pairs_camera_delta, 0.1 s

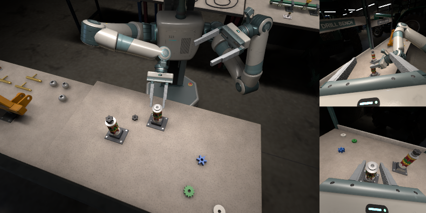R -12 -5 848, -11 99 4, -99 -11 7, 53. L 190 -230 701, -90 44 1, -37 -78 51, 128. Base. Camera 872, 0 -56 -83

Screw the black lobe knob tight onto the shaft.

R: position x=+2 y=-32 z=+3 rotation rx=+0.4 ry=-2.9 rz=-1.7 | L: position x=+0 y=+0 z=+0 rotation rx=-0.1 ry=+0.0 rz=+0.0 | base forward=+0 left=+0 turn_left=+0.0
